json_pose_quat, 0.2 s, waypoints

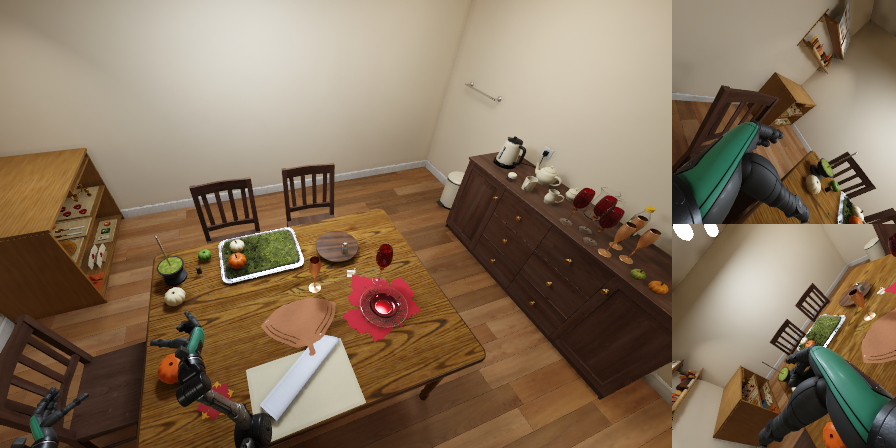R 508 -205 555, 76 64 -14, 62 -77 -17, 80, tips 15 -12 123, 18 106 124, 5 61 109, -13 67 115, -26 78 109. L 553 159 333, 79 -57 -20, -56 -82 13, 96, tips 15 12 123, 21 -106 124, 4 -106 125, -13 -107 122, -28 -104 102. Base. Camera -89 -416 1414, 65 -34 -68, -42 -90 5
{"right": {"position": [0.508, -0.205, 0.555], "rotation": [0.279, -0.728, -0.196, -0.595], "gripper": 0.080, "thumb": [0.015, -0.012, 0.123], "index": [0.018, 0.106, 0.124], "middle": [0.005, 0.061, 0.109], "ring": [-0.013, 0.067, 0.115], "little": [-0.026, 0.078, 0.109]}, "left": {"position": [0.553, 0.159, 0.333], "rotation": [0.234, 0.751, -0.189, 0.587], "gripper": 0.096, "thumb": [0.015, 0.012, 0.123], "index": [0.021, -0.106, 0.124], "middle": [0.004, -0.106, 0.125], "ring": [-0.013, -0.107, 0.122], "little": [-0.028, -0.104, 0.102]}, "base": [0.000, 0.000, 0.000]}

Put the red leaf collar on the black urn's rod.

{"right": {"position": [0.508, -0.205, 0.556], "gripper": 0.072, "index": [0.016, 0.106, 0.124], "middle": [0.006, 0.044, 0.075], "ring": [-0.011, 0.041, 0.067], "little": [-0.021, 0.038, 0.063]}, "left": {"position": [0.553, 0.159, 0.334]}}
